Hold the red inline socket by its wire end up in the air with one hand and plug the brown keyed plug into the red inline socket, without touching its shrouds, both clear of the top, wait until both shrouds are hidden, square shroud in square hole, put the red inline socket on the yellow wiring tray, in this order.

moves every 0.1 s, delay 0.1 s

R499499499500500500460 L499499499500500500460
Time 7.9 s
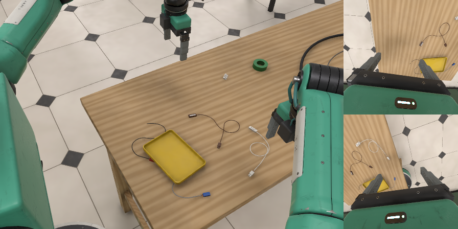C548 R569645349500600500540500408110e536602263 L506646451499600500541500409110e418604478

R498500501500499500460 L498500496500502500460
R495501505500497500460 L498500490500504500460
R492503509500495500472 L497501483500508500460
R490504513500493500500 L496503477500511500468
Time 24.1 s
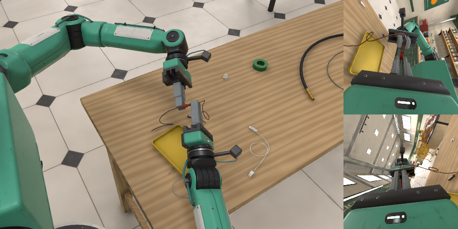C548 R520651398495470595542586529009e530665253 L509656396505530405458414470009e418648478

hold
hold
R498499499
hold
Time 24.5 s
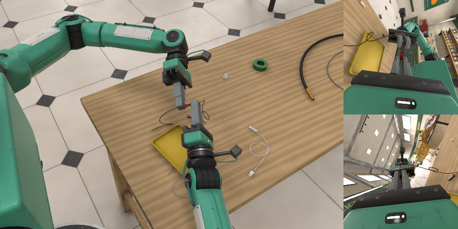C548 R520651398495470595542586529009e530665253 L509656396505530405458414470009e418648478

R498499499
R497500499
hold
R497500499
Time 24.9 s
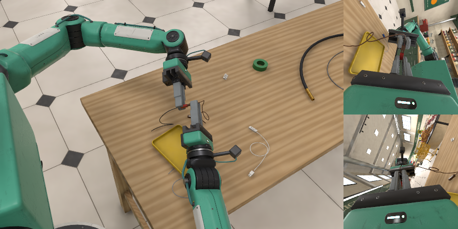C548 R520651398495470595542586529009e530666253 L509656396505530405458414470009e418648478

R497500499
R496500499
R496500499
R496500499500499500500 L500499499
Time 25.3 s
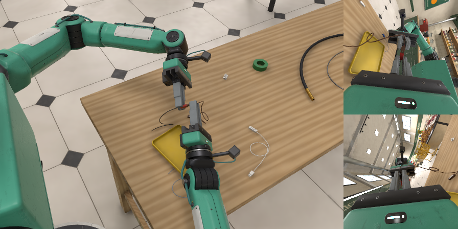C548 R519652398496470595542586529009e529667253 L509656396505531405458414470009e418648478

hold
R497500500
hold
hold
R495500500
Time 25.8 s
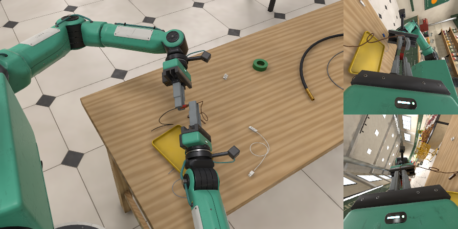C548 R519652398495469595542586530009e529666253 L509657396505531405458414470009e418648478

R493501500
R491502500
R490502500
R490502500 L502498499500499499500
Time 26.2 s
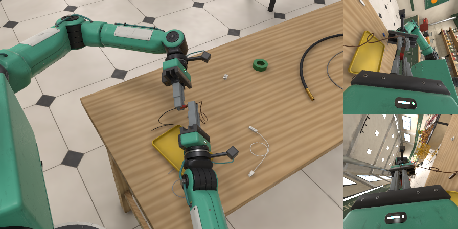C548 R518652398496469595542586530009e528668253 L509657396504531405458414470009e418648478

R489503501
hold
hold
R492501500
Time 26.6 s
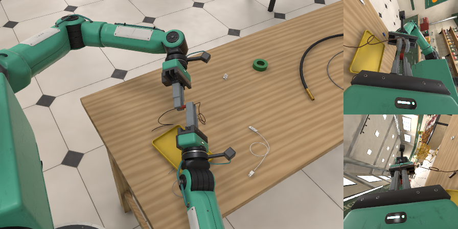C548 R517653398496469595542586530009e528670253 L508657396503531405458414470009e418648478

hold
R496499500
R499497500
R502496499
R504496499
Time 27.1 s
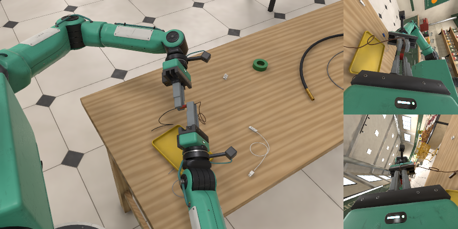C548 R518652398495470595542586530009e528669253 L509657396504531405458414470009e418648478

R503496499
hold
L498500499
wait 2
R500499499
R499499499501501500531
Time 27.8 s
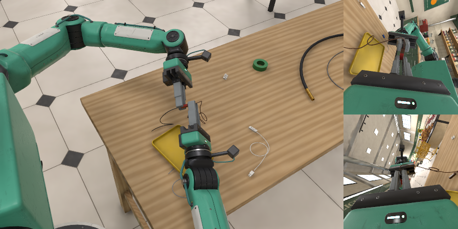C548 R518652398494470595542586530009e529666253 L510656396505530405458414470009e418648478

R499499499
hold
hold
R499499498
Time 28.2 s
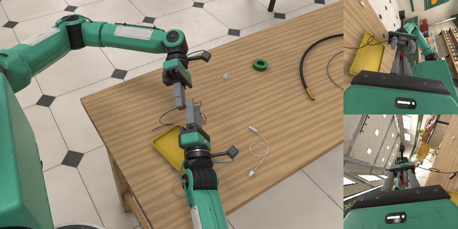C548 R518652398495469595542586530040e529667253 L509656396505531405458414470009e418648478

R502499491
R505499483 L498499499
R509498473 L495502498502500500500
R511496465 L492506497504500500500
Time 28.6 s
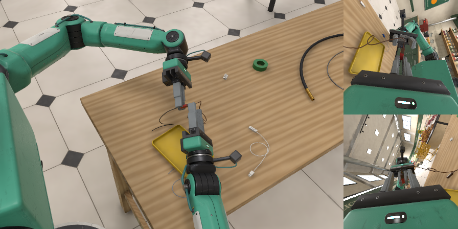C548 R520652393495469595542586530040e529665249 L509657396505531405458415470009e418648478

R511494462 L493509495508501499500
R510493463 L495510494512501499500
R508494470e498475474 L498510494515501498500
R505494479e499480483 L499510495517501498500
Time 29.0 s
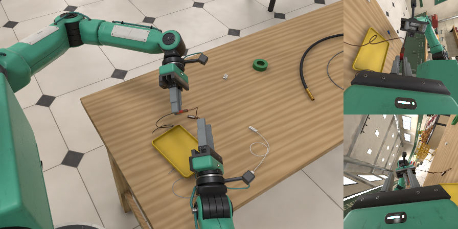C548 R525650379495469595542586530040e528656234 L507660395505541409457419461009e417646478

R502496489e499491492 L499510495517502499500
Re500498499 L499510495517502499500
L500510495517502498500
L500509496517502499500
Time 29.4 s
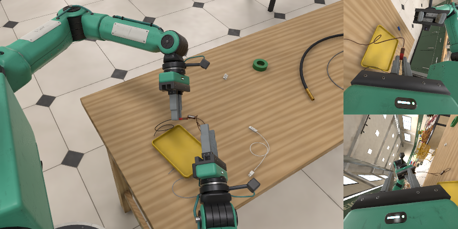C548 R526649373495469595542586530040e527651229 L507666392504565424453434441009e422639478

R499499500 L500509496517502499500e517483495
L501509496517502499500e518483494
L501509496516502499500e520484492
L501509496516502499500
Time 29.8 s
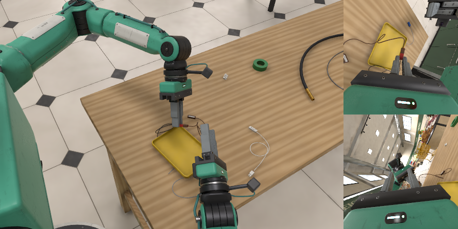C548 R526649373495469595542586530040e527651229 L507670391503582443450452428009e428632476

L501509496517503499500
L501510496517503500500
L501511496517503500500
L502511497517503500500
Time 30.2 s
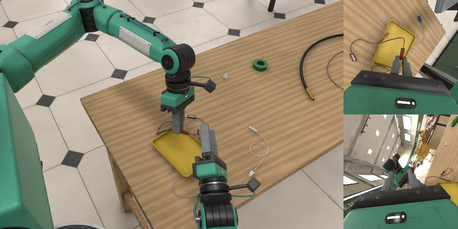C548 R526649373495469595542586530040e527651229 L508675389501594465446471421009e437626472

L502512497517503500500
L502514497516502500500
L501516497515502500500
L501518497513502501500e520496485
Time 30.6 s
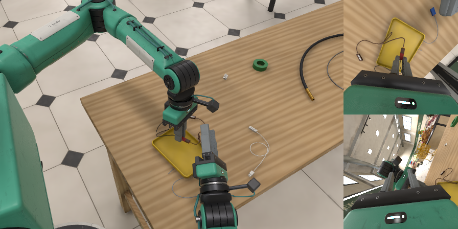C548 R526649373495469595542586530040e527651229 L509682388501599489443492418009e447621465

L501518498508502501500e515500488
L500516499504501500500e507504495
Re500502501 L499510499
hold
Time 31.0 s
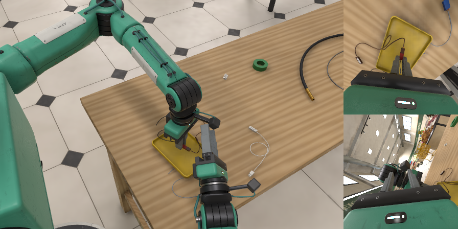C548 R526649373495469595542586530040e527651229 L510689387499600500441500419009e454621460

hold
hold
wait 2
L498499501
R498499501
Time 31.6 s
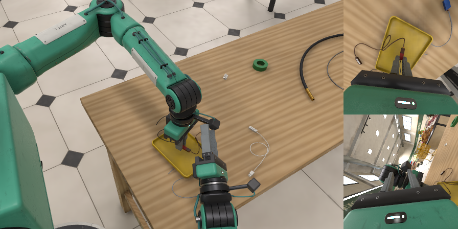C548 R526649373495469595542586530040e527652229 L510689387500600500441500419009e454622460

hold
hold
hold
L500505501
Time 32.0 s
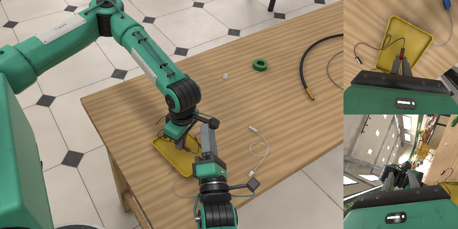C548 R526649373495469595542586530040e527652229 L510689387500600500441500419009e454622460

L500510501
L500511501
L499510501
L499507501
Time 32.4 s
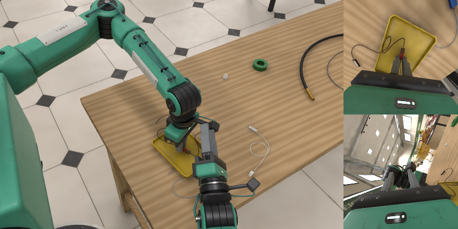C548 R526649373495469595542586530040e527652229 L510694387500600500441500419009e454624460

L499504501
L499501500
hold
hold
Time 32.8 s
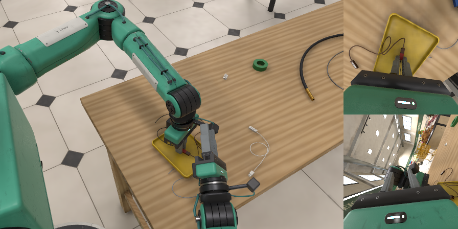C548 R526649373495469595542586530040e527652229 L510695387500600500441500419009e454625460

hold
L499499500500500499521
hold
hold
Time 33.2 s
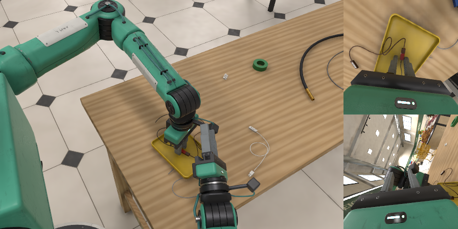C548 R526649373495469595542586530040e527652229 L510695387500600500441500419029e454625461

hold
hold
hold
L499498500
L499490500
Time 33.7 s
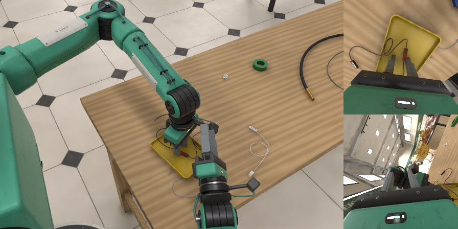C548 R526649373495469595542586530040e527652229 L510695387500600500441500419030e454625461

L499481500e499488501
L499470500e499482500
L499461500e498480500
L499458500e498480499
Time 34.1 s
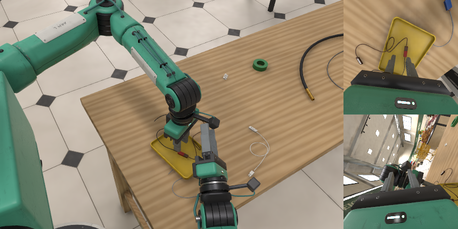C548 R526649373495469595542586530040e527651230 L510687387501600500441500419030e453620461

L499458500
L498466499
L498477499
L499487500
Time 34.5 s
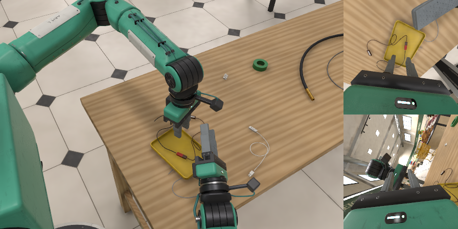C548 R526649373495469595542586530040e527652229 L510672387501600500441501419030e452612461

hold
hold
hold
hold
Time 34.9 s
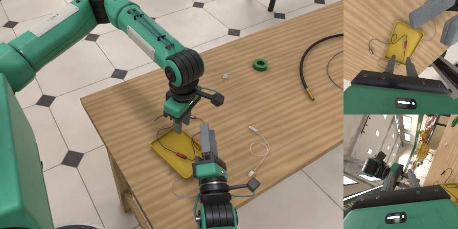C548 R526649373495469595542586530040e527652229 L510668387500600500441500419030e452610461

hold
hold
hold
hold
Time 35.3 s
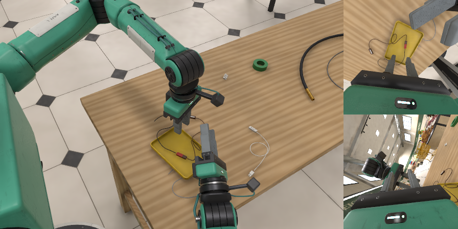C548 R526649373495469595542586530040e527652229 L510668387500600500441500419030e452610461

hold
hold
hold
hold
